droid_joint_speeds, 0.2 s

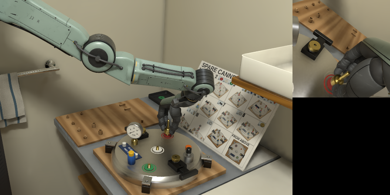R joints 77 50 30 33 -100 -117, 311 -545 89, 0 4 -100, 75 66 3, 16, tips 20 38 148, 31 75 150, 8 71 149, -13 51 67. Torso joints 725. Base. Camera -766 -605 696, 90 13 -41, 15 -99 3

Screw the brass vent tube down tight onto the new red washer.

[0.00, 0.06, -0.22, -0.01, 0.13, -0.09, 0.99, 0.000, 0.000, 0.000, 0.000, 0.000, 0.000, 0.000, 0.000, 0.000, 0.000, 0.000, 0.000, 0.000, 0.000, 0.000, 0.00]
